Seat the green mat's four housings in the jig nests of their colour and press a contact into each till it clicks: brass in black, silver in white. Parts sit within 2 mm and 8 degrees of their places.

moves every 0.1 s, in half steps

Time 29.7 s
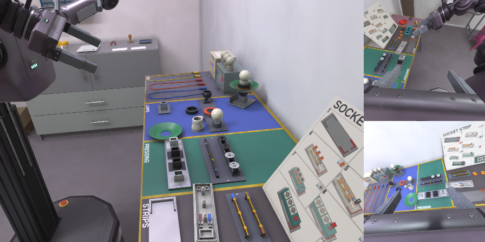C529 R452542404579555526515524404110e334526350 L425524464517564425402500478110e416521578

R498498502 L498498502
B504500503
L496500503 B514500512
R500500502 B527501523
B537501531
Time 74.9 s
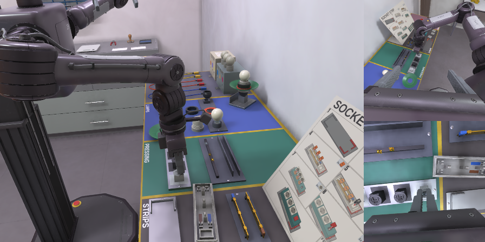C529 R496626400509600495510494401008e435535359 L451524478528564428407500464110e425521589

R500500500505500509500
R500502500506500511500
hold
hold
hold
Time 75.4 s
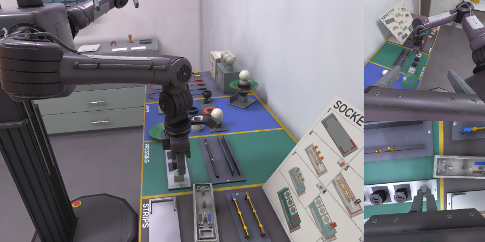C529 R496626400502600499510499401008e437535360 L451524478528564428407500464110e425521589

hold
hold
R498498502500500500507
hold
hold
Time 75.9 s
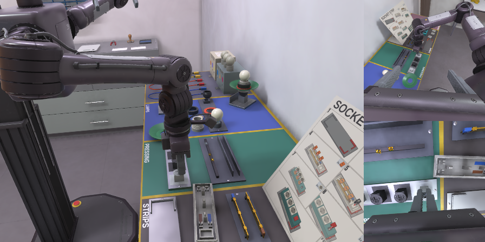C529 R496626400502600499510499401008e437535360 L451524478528564428407500464110e425521589

hold
hold
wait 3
R496494501500500502500
R494490501501500504485
hold
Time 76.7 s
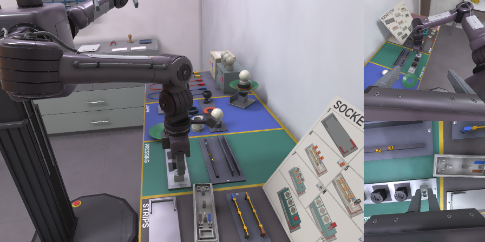C529 R496626400501600499510499401015e437535361 L451524478528564428407500464110e425521589

hold
hold
hold
R496500501
R496504501
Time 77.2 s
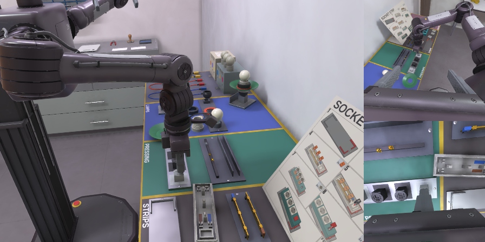C529 R495625400500600500510500401000e437535361 L451524478528564428407500464110e425521589

R498504500
R498504500
R498508500
R498512500
hold
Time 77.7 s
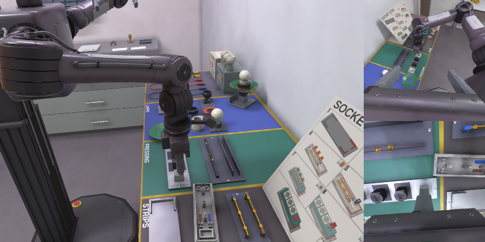C529 R495626400500600500510499401000e438535361 L450524478528564428407500464110e425521589

R498512500
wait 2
R498514500
R498518500
R498520500
R498522500
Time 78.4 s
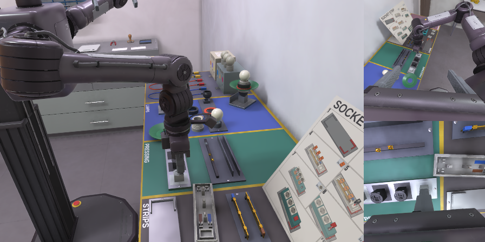C529 R495626400500600499510499401000e438535361 L450524478528564428407500464110e425521589

hold
hold
R498524500
R498526500
R498530500
R498532500
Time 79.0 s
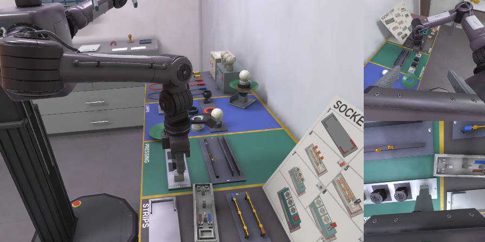C529 R495626400501600499510499401000e438535361 L450524478528564428407500464110e425521589

hold
hold
hold
R498520500
R498510500
R500496502
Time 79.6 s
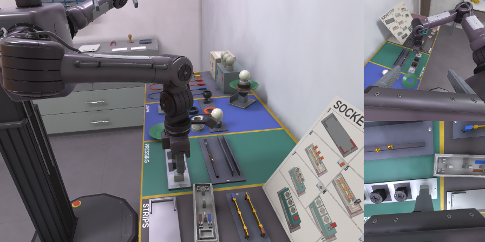C529 R495626400500600499510499401000e438535361 L451524478528564428407500464110e425521589

R507484507502500500521
R523484519
R537490533
R556496550e561484555
R574498557e570486570
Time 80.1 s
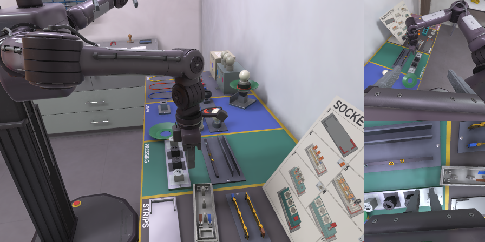C529 R505624407499600500510500401021e447533368 L451524478528564428407500464110e425521589

R576500557e566496575
R564504551e555502570
R546514537
R526526524
R512528510
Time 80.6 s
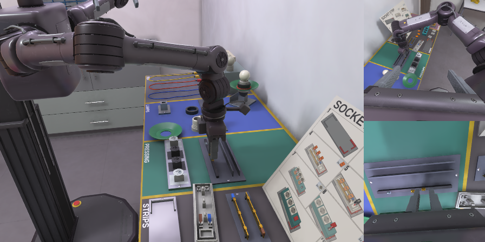C529 R520627419499600500510500401021e460534385 L451524478528564428407500464110e425521589

R502522502
R498512500
hold
hold
R496498501500500500487
hold
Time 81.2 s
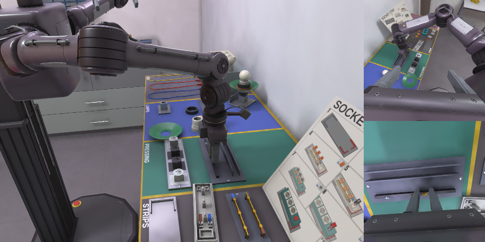C529 R521631419500600500510500401021e460535385 L451524478528564428407500464110e425521589

hold
hold
hold
hold
R498488500
R496478499500500498500
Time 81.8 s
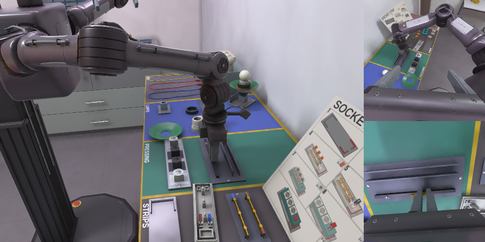C529 R521630419499600500510500401008e460535385 L451524478528564428407500464110e425521589

R484468498
R469462497502500498500
R450472493501500496500
R432486490501500494500
R422494490501500492500
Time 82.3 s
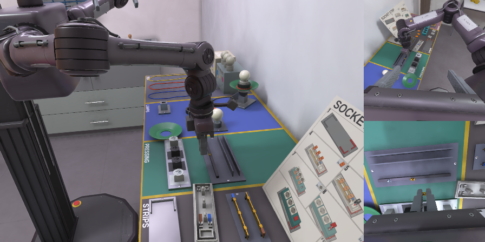C529 R511623418504600501511500401008e452532374 L451524478528564428407500464110e425521589

R419498488501500494500
R432500490501500496500e457504460
R451502495499500496500e472500476
R471506498
R486510498
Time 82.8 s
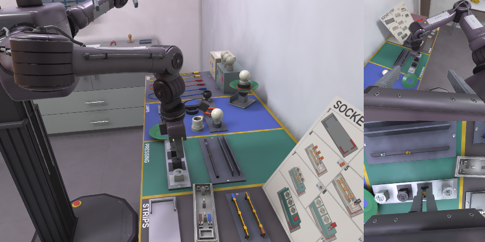C529 R495623415509600501510500401008e441533363 L451524478528564428407500464110e425521589

hold
R496500501500500500500
hold
hold
R498502502506500501500
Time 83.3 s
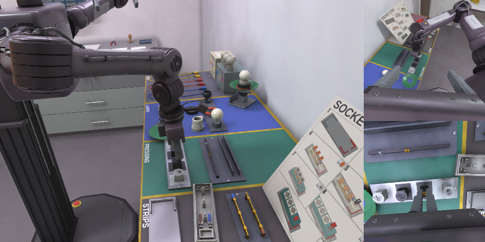C529 R494624415509600501510500401008e441534363 L451524478528564428407500464110e425521589

R500506502512500500500
R500504500510500500500
R498502500
R496500501
R494500499
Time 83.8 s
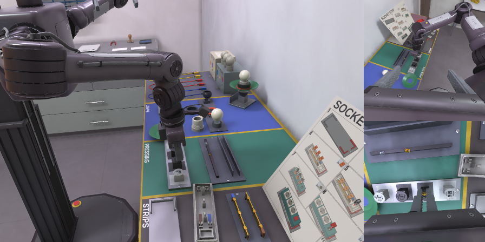C529 R494626415508599507511506401008e438535361 L451524478528564428407500464110e425521589

R496500499496500503500
R498500500495500505500
R498502502493500507500
R498502502491500509500
hold
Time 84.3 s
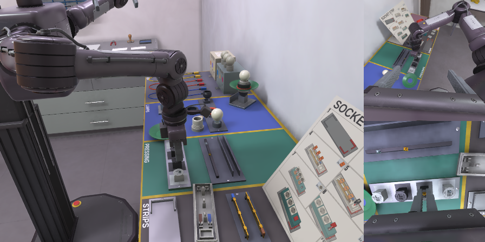C529 R494626415502600502510502401008e443534365 L451524478528564428407500464110e425521589

hold
hold
R498498500500500500507
hold
hold
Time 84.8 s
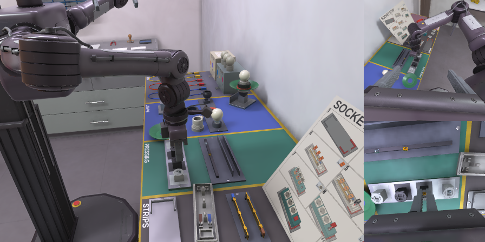C529 R494626415501600501510501401008e443534365 L451524478528564428407500464110e425521589

hold
hold
hold
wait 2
R496496501498500500500
R494492501496500503485
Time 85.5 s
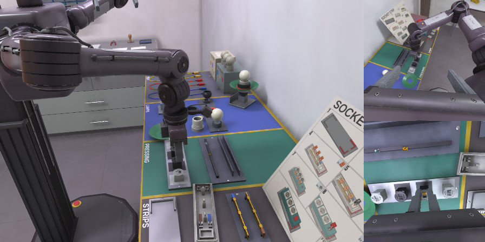C529 R494626415501600500510500401015e443534365 L451524478528564428407500464110e425521589

hold
hold
hold
hold
hold
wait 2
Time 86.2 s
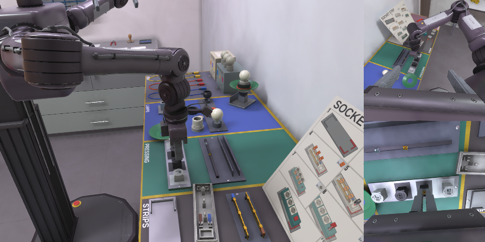C529 R494625415500600500510500401000e444533366 L451524478528564428407500464110e425521589

hold
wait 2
R498500500
R498504500
R496504501
R496504501
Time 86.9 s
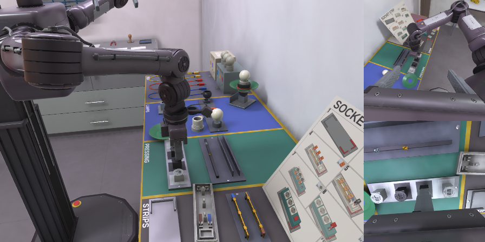C529 R494626415500600500510500401000e444534366 L451524478528564428407500464110e425521589

R498508500
R498512500
R498514500
R498518500
R496522501
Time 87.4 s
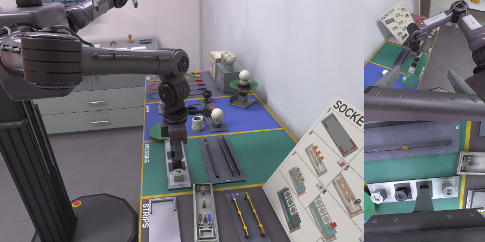C529 R494626415501600500510500401000e444534366 L450524478528564428407500464110e425521589

R496524501
R496528501
R496530501
R498530500
hold
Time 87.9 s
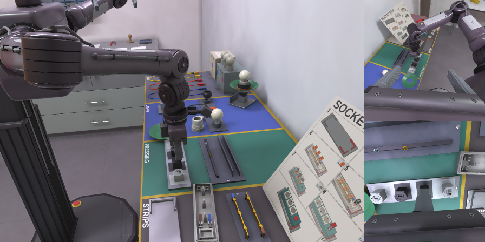C529 R494626415501600499510499401000e445534367 L450524478528564428407500464110e425521589

hold
R498520500
R498510500
R500496502
R507484505502500500521
